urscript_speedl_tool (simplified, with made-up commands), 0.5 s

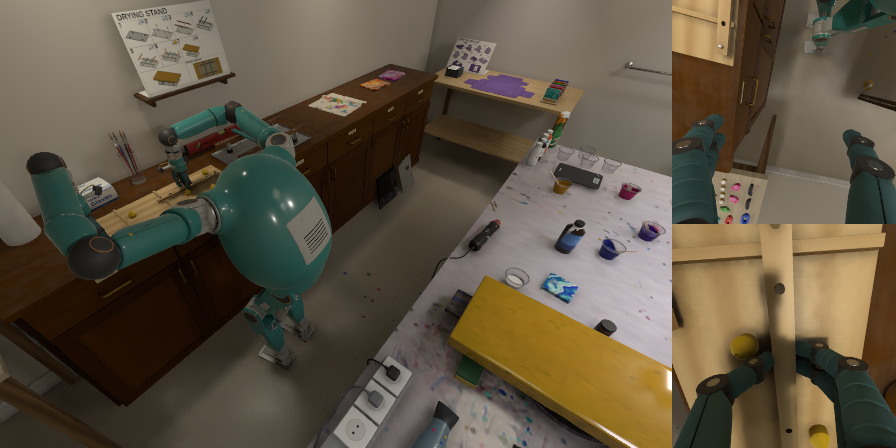R -667 843 1176, -1 100 -2, -77 0 64, 18, tips 0 -17 145, 12 17 146, -12 18 146. L -707 664 680, -1 100 1, 88 1 -48, 126, tips 0 75 145, 12 -74 146, -12 -74 147. Base. Camera 1007, 0 67 74, 100 0 0

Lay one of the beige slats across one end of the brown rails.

right: speedl(in_tool([0.002, 0.000, -0.096, 0.00, 0.00, 0.00]), a=5)
right: rq_move(249)
right: set_thumb([0.000, 0.000, 0.000])
right: set_index([0.000, 0.000, 0.000])
right: set_middle([0.000, 0.000, 0.000])
left: speedl(in_tool([0.000, 0.000, 0.000, 0.00, 0.00, 0.00]), a=5)
left: rq_move(0)
left: set_thumb([0.000, 0.000, 0.000])
left: set_index([0.000, 0.000, 0.000])
left: set_middle([0.000, 0.000, 0.000])
set_base([0.000, 0.000, 0.000])
